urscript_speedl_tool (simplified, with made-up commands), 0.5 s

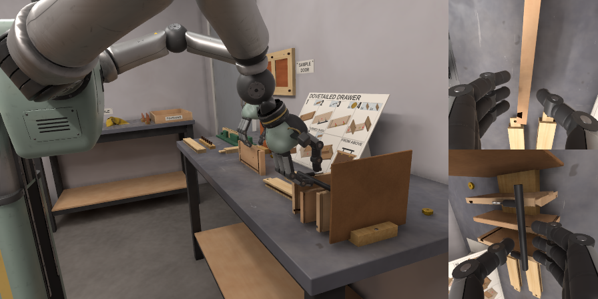R 176 213 642, 49 86 17, -81 52 -27, 23, tips 0 -21 145, 23 20 146, 0 20 147, -23 20 147. L 95 227 1088, -7 100 0, 96 6 28, 35, tips 0 27 145, 23 -25 146, 0 -25 146, -23 -25 146. Base. Camera 1141, -2 22 97, 100 7 0

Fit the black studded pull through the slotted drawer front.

right: speedl(in_tool([0.002, -0.003, 0.044, -0.04, 0.02, 0.01]), a=5)
right: rq_move(212)
right: set_thumb([0.000, -0.003, 0.002])
right: set_index([0.000, 0.000, 0.002])
right: set_middle([0.000, -0.001, 0.000])
right: set_ring([0.000, 0.001, 0.002])
left: speedl(in_tool([0.007, 0.002, 0.052, 0.00, -0.01, 0.00]), a=5)
left: rq_move(205)
left: set_thumb([0.000, -0.012, -0.005])
left: set_index([0.000, 0.011, -0.002])
left: set_middle([0.000, 0.011, -0.002])
left: set_ring([0.000, 0.011, -0.002])
set_base([0.000, 0.000, 0.000])
